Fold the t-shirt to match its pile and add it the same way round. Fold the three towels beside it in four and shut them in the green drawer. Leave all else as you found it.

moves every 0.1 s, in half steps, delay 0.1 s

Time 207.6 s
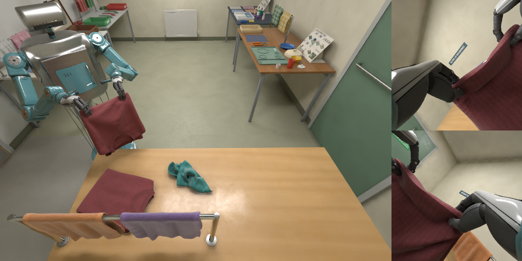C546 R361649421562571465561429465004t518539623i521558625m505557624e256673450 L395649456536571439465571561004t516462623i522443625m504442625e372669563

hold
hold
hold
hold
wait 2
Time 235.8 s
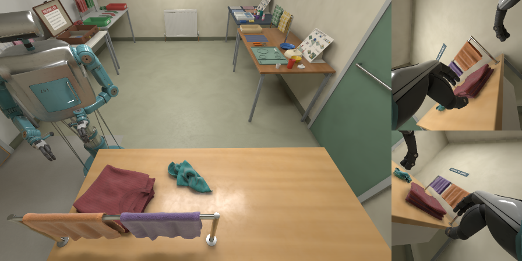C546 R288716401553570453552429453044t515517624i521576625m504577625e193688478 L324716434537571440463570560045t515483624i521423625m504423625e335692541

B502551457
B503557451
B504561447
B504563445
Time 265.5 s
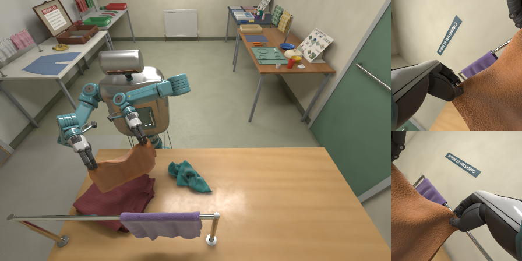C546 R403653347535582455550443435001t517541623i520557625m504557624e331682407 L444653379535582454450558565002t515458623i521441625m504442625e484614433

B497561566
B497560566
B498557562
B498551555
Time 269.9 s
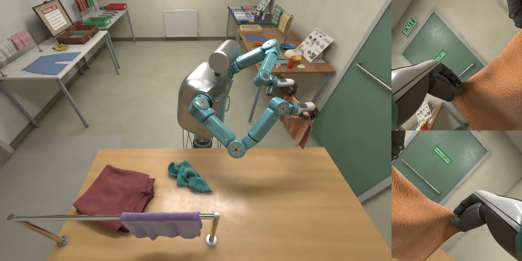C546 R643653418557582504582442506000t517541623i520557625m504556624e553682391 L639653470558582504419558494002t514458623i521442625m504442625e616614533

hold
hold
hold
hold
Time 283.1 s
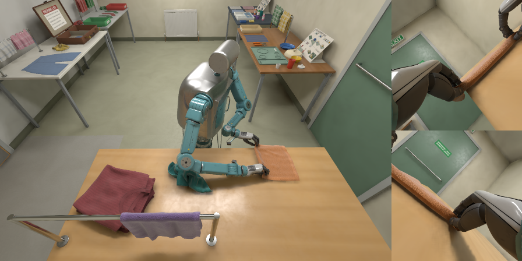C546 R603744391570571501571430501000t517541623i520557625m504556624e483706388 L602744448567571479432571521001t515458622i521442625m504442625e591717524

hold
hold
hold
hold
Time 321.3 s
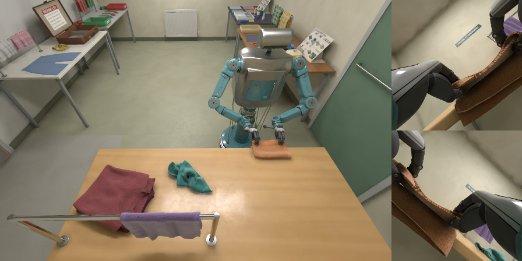C546 R604741449511550414507413450007t516537624i521558625m504559625e534715532 L644741449490550414506586550007t515463624i521442625m504441625e715712526

R500498506t499492500i500507500m500506500 L500498510t500509500i500492500m500493500
R500500512t500499500i500501500m500501500 L500498512t500503500i500498500m500498500
R500500518t500494500i500506500m500506500 L502500516t500506500i500494500m500493500
R500500522t500499500i500501500m500502500 L502500522t500502500i500499500m500498500
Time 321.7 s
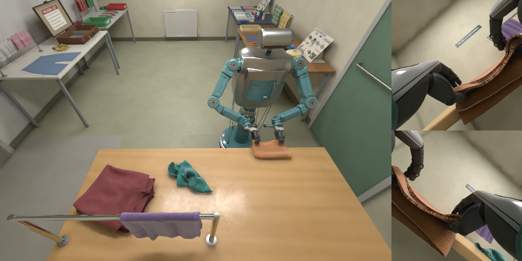C546 R604741451512550414506413450022t515528625i521565625m504565625e533715533 L644741452489550414505586550024t515473624i521434625m504434625e716712527

R500502530t500493500i500507500m500507500 L500502528t500507500i500493500m500493500
R500502536t500499500i500501500m500501500 L498504534t501502500i500498500m500499500e506504510
R500500538t500493500i500506500m500506500 L500500538t500507500i500493500m500493500e508502510
R498498536502500500500t500498500i500501500m500501500 L502496538t500502500i500498500m500498500
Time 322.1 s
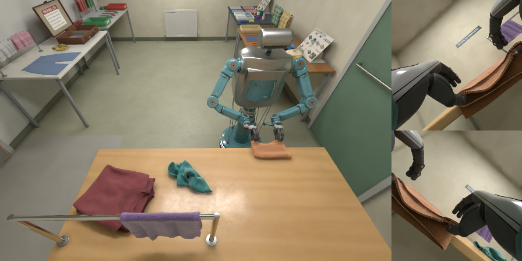C546 R604741457512550414507413450032t515524625i521570625m504570625e531716535 L644741457489550414505586550034t515477624i521429625m504429625e717713529

R496490534504500500500t500493500i500507500m500507500 L502490536502500498500t500507500i500493500m500493500
R498484532504500500500t500499500i500501500m500501500e484494508 L502484532506500498500t500502500i500499500m500499500
R498480524506502500500t500494500i500506500m500506500 L504480522506500500500t500506500i500495500m500495500
R498478514508502502500t500499500i500501500m500501500 L504478514506500500500t500502500i500499500m500499500
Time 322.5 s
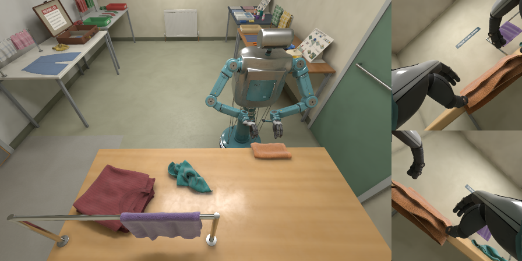C546 R603739465512552415507415448041t515519625i521575625m504575625e528715539 L645739465489552415506585552044t515482624i521423625m504423625e720713532

R498474510508500502500t500494500i500506500m500505500 L504476508508498498500t500504500i500496500m500496500
R498470506508500502500t500499500i500501500m500501500 L504470506510498498500t500502500i500498500m500498500
R498466504508502500500t500496500i500504500m500504500 L504466504510500498500t500503500i500497500m500497500
R498464502510502500500t500498500i500501500m500502500 L502464502508500500500
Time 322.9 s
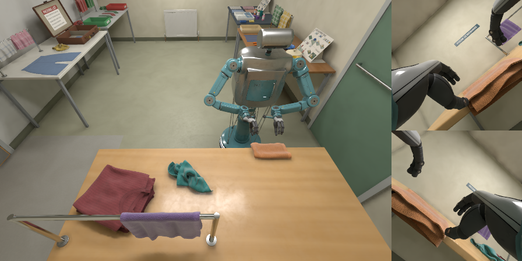C546 R602733467510558419507418443049t515515625i521579626m504579626e525713539 L646733468491558419506581558051t515486624i521420625m504420626e724711532

R496464502510500502500t500497500i500503500m500503500 L502464502508498500500i500498500m500498500e508486488
R496466500508500502500 L502466502508498498500t501502500
R496472500506502500500t501498500m500502500 L502470500506500498500
R498478500 L502478500504500500500
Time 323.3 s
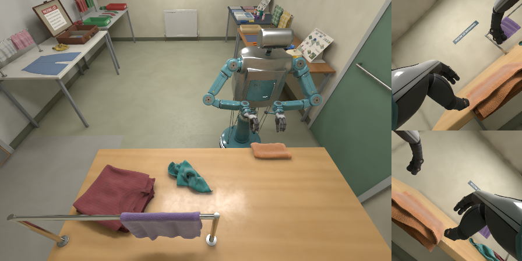C546 R602726468509563423507423437054t515512625i521581626m504582626e524711537 L646726468492563423507578563055t515488624i521418625m504418625e725708530

R498486500502500500500 L502488500
hold
hold
hold
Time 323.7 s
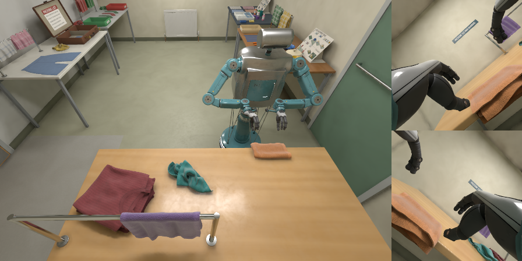C546 R601723468509564424507424436055t515512625i521582626m504582626e523711537 L646723468491564424507577564056t515489624i521418625m504418625e725708530

R502486494502500500500i500501500e500494486 L502486494504498500500i500499500
R502468488506502500500t500499500e502490476 L506468488506498500500m501499500
R500452480508502502500e506486468 L510450482510498500500
R502440476512502502500t500499500i500501500m500501500e508482462 L514438478512498498500t500501500i500499500m500498500
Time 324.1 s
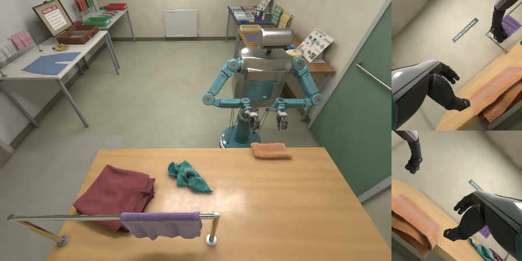C546 R601720467509566425507425434056t515511625i522582626m504582626e523710534 L647720467492566425506575565056t515489624i521418625m504418625e726707529

R502430472514502502500e514476452 L514428472514496498500m500499500
R502422468514502502500t500499500i500502500m500502500e518472446 L514424468514496498500i500498500m500499500
R500422466514504502500e523468442 L512424466516496498500t500501500i500499500m500499500
R500422464516504502500t500498500e525462440 L510422464516496498500t500501500i500499500
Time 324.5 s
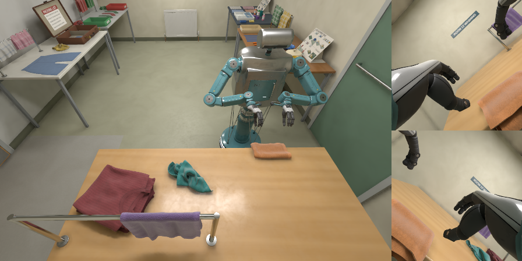C546 R602706461507573432507431428058t515511625i522583626m504583625e526705525 L650706461495573432505568573058t515490624i521417625m504417625e727700521

R502424462516502500500e527458442 L508422462514496498500
R502426462514502500500e529456444 L506426460514496500500t500501500i500499500m500499500
R500426460512504500500e528454446 L504428460514498500500t500501500
R500426458512504500500m500501500 L504426458512498500500
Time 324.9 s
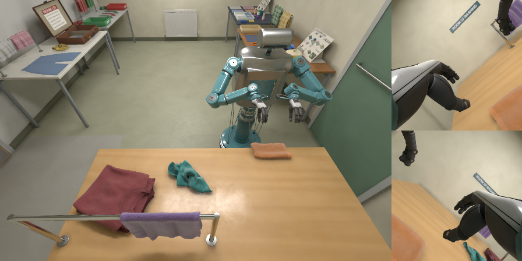C546 R602690453505580440506440420060t515509625i522584626m504584625e532696512 L652690454497580440503560580060t515490624i521416625m504416625e724690512

R500426458512502500500 L504426456512496500500t500501500
R498428456512502500500t500499500i500501500 L504428456512496500500t500501500i500499500m500499500e476444466
R498428454512504500500 L504428454512498500500e478440468
R498428452512504502500m500501500 L504428452512498500500t500501500
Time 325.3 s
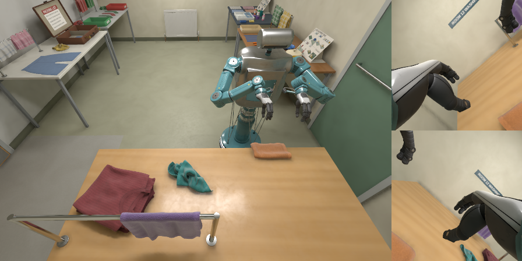C546 R602672443503586449504449414061t515509625i522585626m504585625e540682500 L653672443499586449502551586061t515491624i521415625m504415625e718675502

R498430450512502502500 L502430450512498500500
R498430448510502500500t500499500i500501500 L500430448512496498500t500501500i500499500m500499500
R498436452510504500500 L498436452510496498500
R498444456510504500500 L498444456508498500500
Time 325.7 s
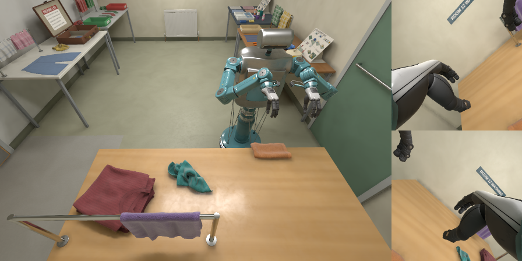C546 R602657432501590457502457410063t515508625i522585626m504586625e548669494 L654657433500591458500542591063t515492624i521414625m504414625e710663496

R498456464506502500500 L500458464506498500500
R498468474504500500500 L500468472504498500500
R498482486 L498482486
hold
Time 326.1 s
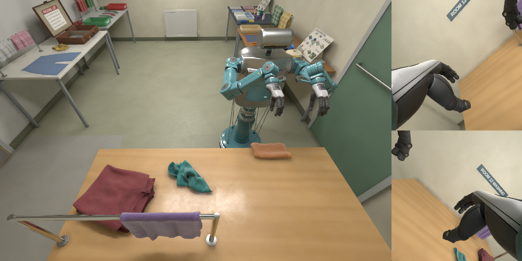C546 R601649426500593462502462407063t515508625i522586626m504586625e552662492 L654649426501593463499537593063t515492624i521414625m504414625e705657494

hold
L500500500500500500500
hold
L500500500
B500499500
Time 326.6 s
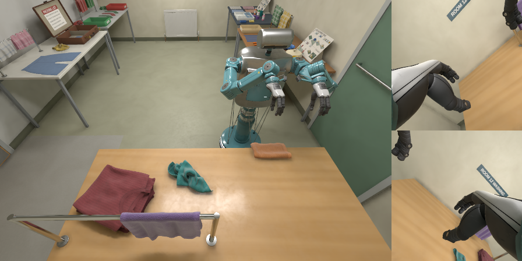C546 R601648426500593462501462407063t515508625i522586626m504586625e552661492 L653648426501593463499537593063t515492624i521414625m504414625e705656494

B501495500
B504489500
B506481500
B508473500
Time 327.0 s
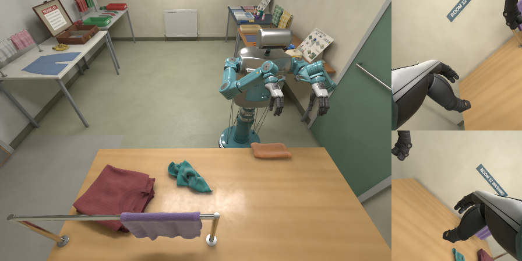C546 R598648425500592462501462408063t515508625i522586626m504586625e550661491 L651648425501593463499537593063t515492624i521414625m504414625e703656493

B511466500
B513460500
B515454500
B517449500
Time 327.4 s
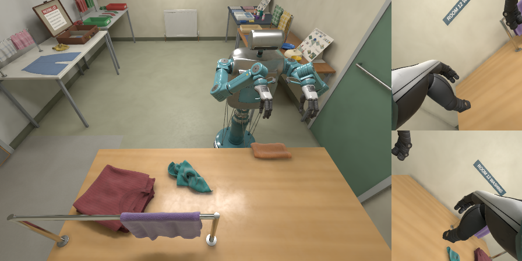C546 R582648419500593462501462407063t515508625i522586626m504586625e535661486 L635648419501593463499537593063t515492624i521414625m504414625e688656489

B518444500
B519440500
B520438500
B520436500
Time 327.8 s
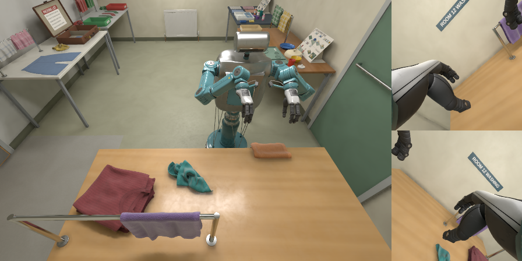C546 R553648410500593462501462407063t515508625i522586626m504586625e504661476 L605648410501593463499537593063t515492624i521414625m504414625e657656478

B520435499
B521435499
B521436500
B520437500
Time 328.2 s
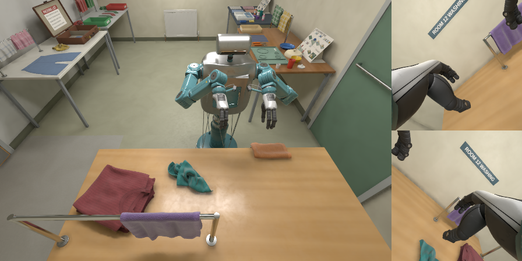C546 R527648401500593462501462407063t515508625i522586626m504586625e482661469 L579648401501593463499537593063t515492624i521414625m504414625e634656471

B519440500
B518444500
B517448500
B515453500
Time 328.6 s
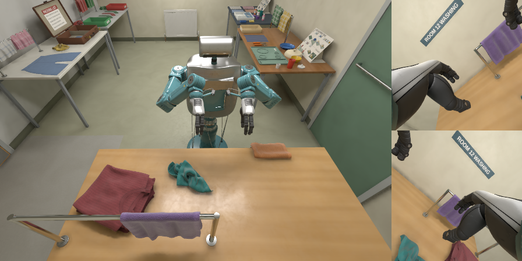C546 R498648391500593462501462407063t515508625i522586626m504586625e449661458 L550648392501593463499537593063t515492624i521414625m504414625e602656460

B513460500
B511466500
B508473500
B506480500
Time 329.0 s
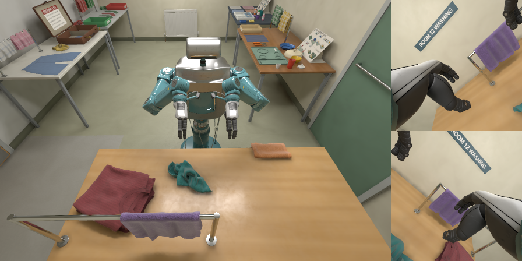C546 R482648386500593462501462407063t515508625i522586626m504586625e433661453 L534648386501593463499537593063t515492624i521414625m504414625e586656455

B504488500
B502495500
B505495500
B514489500
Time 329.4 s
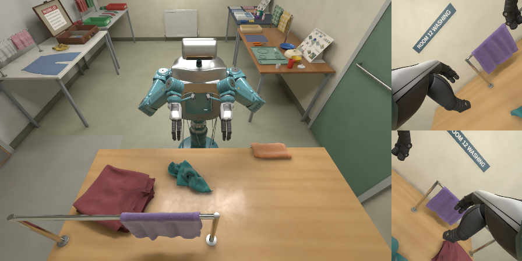C546 R479648385500592462501462408063t515508625i522586626m504586625e429661451 L531648385501593463499537593063t515492624i521414625m504414625e582656453

B524480500
B532471500
B539465500
B544462500
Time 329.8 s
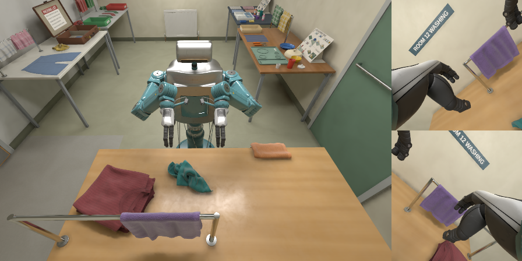C546 R467648371500592462501462408063t515508625i522586626m504586625e418661438 L519648371501593463499537593064t515492624i521414625m504414625e571657440

B546460500
B546460500
B543462500
B539466500
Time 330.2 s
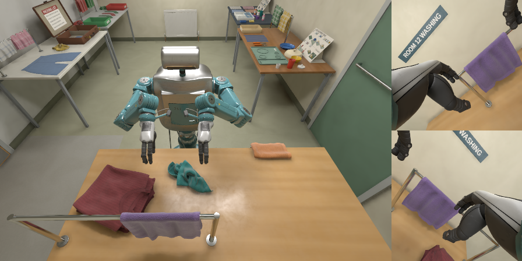C546 R449648350500593462501462407063t515508625i522586626m504586625e400661417 L501648350501593463499537593064t515492624i521414625m504414625e553656419

B533471500
B525478500
B516486500
B507494500
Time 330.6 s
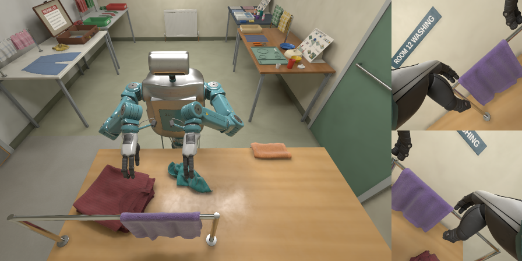C546 R438648338500593462501462407063t515508625i522586626m504586625e390661405 L491649338501593463499537593064t515492624i521414625m504414625e543656407

hold
hold
hold
hold
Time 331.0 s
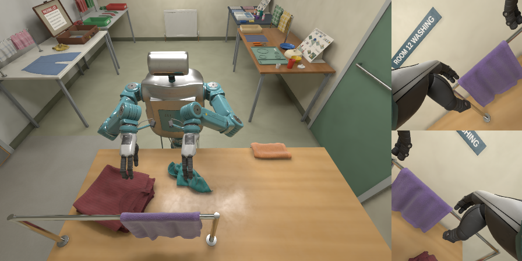C546 R439648339500593462501462408063t515508625i522586626m504586625e390661405 L491648339501593463499537593064t515492624i521414625m504414625e543656407

hold
hold
R502500490 L502500490
R502500476502500500500 L502500476502500500500
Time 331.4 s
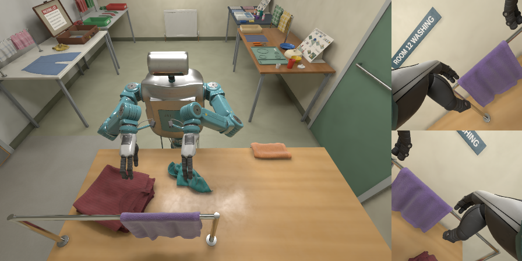C546 R439648338500593462501462407063t515508625i522586626m504586625e390661405 L491648338501593463499537593064t515492624i521414625m504414625e542656407

R502500464504500500500 L504500464504500500500
R502500456506500500500 L506500458504500500500
R504500450506500500500 L506500450504500500500
R504502444506500500500 L506502446506500500500
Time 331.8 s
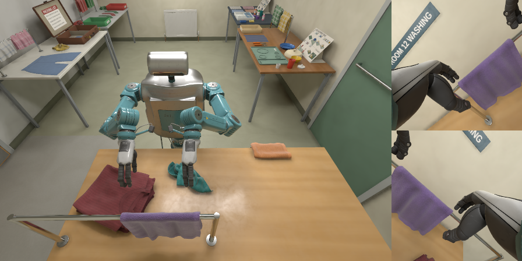C546 R439648330500594466501466406063t515508625i522586626m504586625e393658404 L492648330501594465499535594064t515492624i521414625m504414625e540655406

R502502444504502500500 L506502444506500500500
R502502444504502498500t500501500i499499500m500499500 L504502446504502502500t500499500
R502508446504500498500t500503500i499498500 L504506448504502502500t500495500i500503500m500502500
R502514448504500500500t500501500m500498500 L504514448504500500500t500498500i500502500
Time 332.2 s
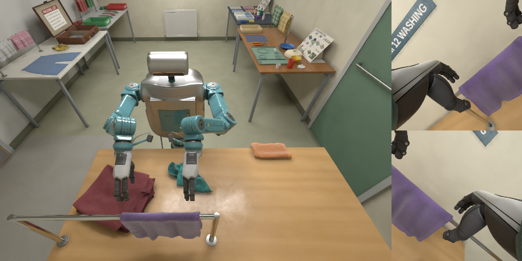C546 R440649317500596471500471404062t515508625i521585626m504585625e403650404 L494649317500596471499529596062t515491624i521414625m504414625e531648405

R502520452504500500500t500502500i500498500 L502520450504500500500t500497500
R500522458504500500500t500507500i500495500m500497500 L500522456504500500500t500495500i500503500m500503500
R500520466t500501500i500499500m500499500 L500518466t500501500i500501500m500501500
R500514476502500500500t500505500i500497500m500498500 L500514478t500501500
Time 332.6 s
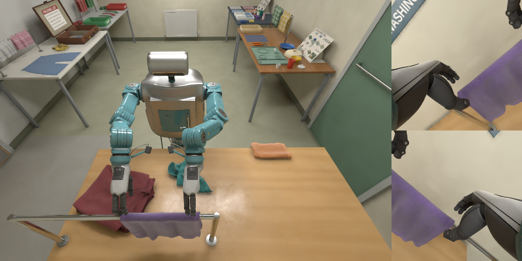C546 R440654309500597474500474403055t515512625i521582626m504583625e410644405 L494653309500597474499526597056t515487624i521417625m504417625e523644405

R500508488t500497500i500502500m500501500 L500510488500500500500
Lt500501500
Rm500501500
hold
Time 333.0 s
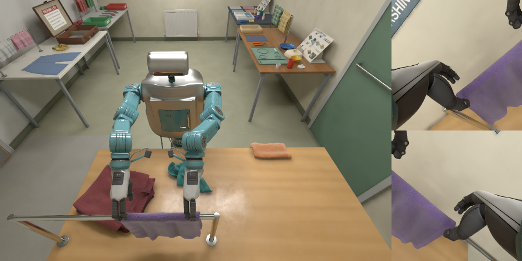C546 R440655306500597475501475403057t515511625i521583626m504584625e416639406 L494655307500597474500526597057t515489624i521417625m504417625e518641406

hold
hold
R500498500
L502500500
R502498500
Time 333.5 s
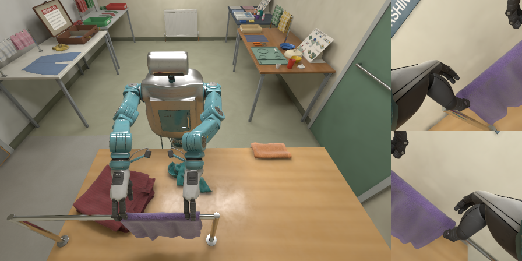C546 R440655306500597475500475403058t515510625i521583626m504584625e416639406 L494655307500597474499526597058t515489624i521417625m504417625e518641406

hold
hold
hold
R500506498t500501500i500499500m500499500 L498504498m500501500
R500510494t500502500i500498500m500498500 L498508496t500499500i500502500m500502500
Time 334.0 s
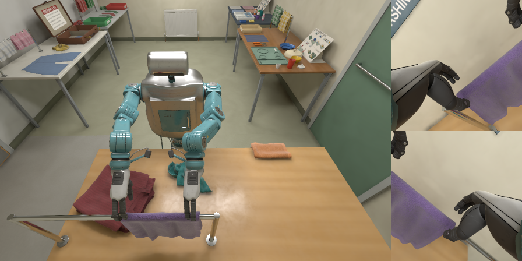C546 R440655306500597474500474403058t515510625i521583626m504584625e416639406 L494655307500597474499526597058t515489624i521417625m504417625e519641406

R500516492t500504500 L498514494500498498500t500496500
R500518492498500500500t500501500m500498500 L500518492t500498500m500502500
R500524490t500502500i500498500 L498522492t500497500i500502500
R498524490t500508499i500494499m500496499 L498524492t500492499i500506499m500504499
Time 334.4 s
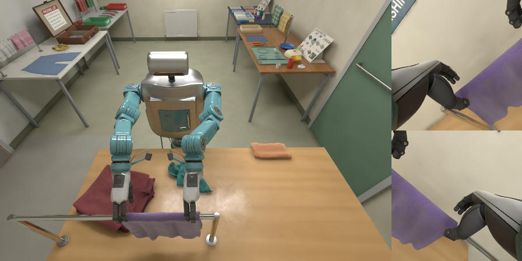C546 R440658305500597474501474403054t515513625i521581626m504582625e418639407 L494658305501597474499526597054t515487624i521419625m504418625e517641406

R500520494t500503500i500496500m500496500 L500522492t499500500i500501500m500501500
R500520494t500505500i500497500m500497500e510498502 L500520494t500495500i500504500m500503500
R498518494t499500500e516492506 L500518494t500500501i500501500e500500498
R502514496t500503500i500498500m500499500e514494504 L502514496t500497500i500503500m500501500e504498500
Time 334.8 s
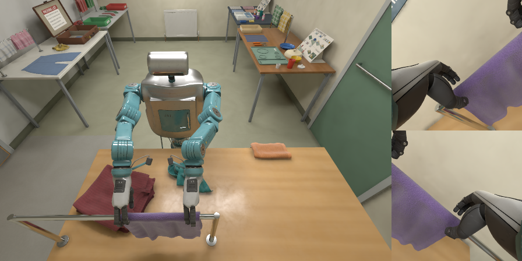C546 R440663303500597474500474403045t515518625i521577625m504578625e420639407 L494663304501597474499526597046t515483624i521423625m504421625e515643406

Rt500499500i500499500m500499500e506498502 L502506498t501491498i500506499m500503499
Rt500499500 Lt500501500i500500501m500501500
Li500499500m500501500
hold
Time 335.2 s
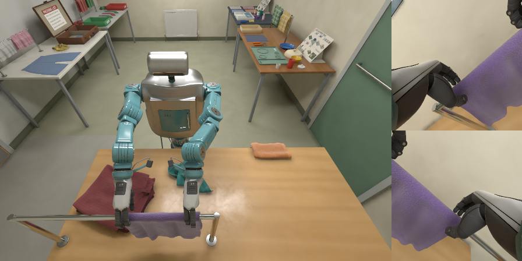C546 R440664303500596474501474404044t515518625i521576625m504577625e421639407 L494664303501597474499526597040t515479624i521426625m504423625e516643406

Lt500502500
hold
Rt500504500i500496500m500495500 Lt500496500i500504500m500505500
Ri500497500m500499500 Lt500495500i500502500m500501500
Rt500502500i500498500m500498500 Lt500498500m500501500
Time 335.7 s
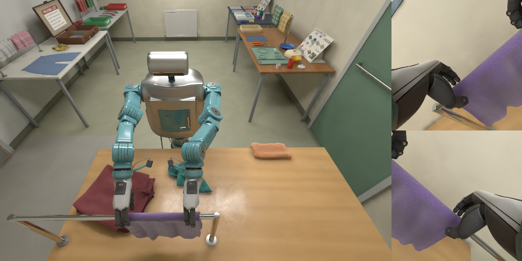C546 R440664303500596474501474404043t515518625i521575625m504576625e421639407 L494664303501597474499526597043t515482624i521425625m504424625e516643406

Rt500502500i500499500m500499500 Lt500499500i500501500m500501500
Rt500507498i500496499m500497499 Lt500494499i500504500m500503500
Rt500501500i500499500m500499500 Lt500499500i500500501m499500500
Rt500505499i500497499m500498499 Lt500495499i500503500m500501500
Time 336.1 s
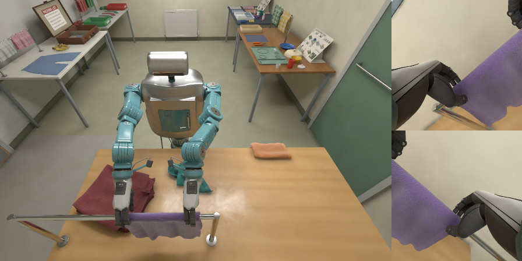C546 R440664303500596474501474404033t515524624i521571625m504573625e421639407 L494664303501597474499526597034t515477624i521429625m504427625e516643406

Rt500498501i500501501m500499501 Lt500502500i500499500
Rt500503500i500497500m500496500 Lt500498500i500505499m500505500
Rm500496501 Li500504500
Ri500499500m500499500 Lt500501500i500501500m500501500
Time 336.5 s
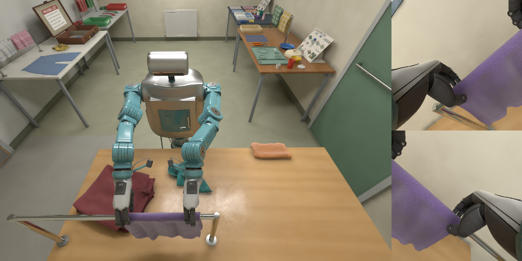C546 R440664303500596474501474404031t515524624i521570625m504570625e421639407 L494664303501597474499526597031t515476624i521430625m504429625e516643406

Rt500506499i500496499m500498499 Lt500497500i500502500m500501500
Rt500501500i500499500m500499499 Lt500499500m500502500
Rt500504499i500496499m500497499 Lt500498500i500503500m500501500
Rt501507498i500494499m500495499 Lt500493499i500506499m500503499
